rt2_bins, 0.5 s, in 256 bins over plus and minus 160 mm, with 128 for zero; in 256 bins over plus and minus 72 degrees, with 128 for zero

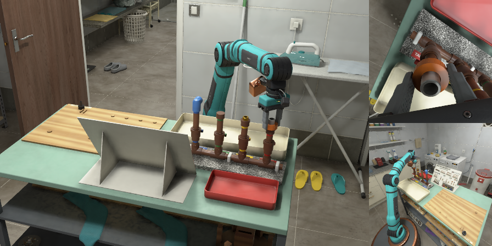R 440 665 1081, 0 0 -100, 96 -28 0, 48. Base. Camera 1664 1472 1811, -61 -65 -46, -73 68 2

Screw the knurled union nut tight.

0 128 128 128 128 128 128 105 128 128 128
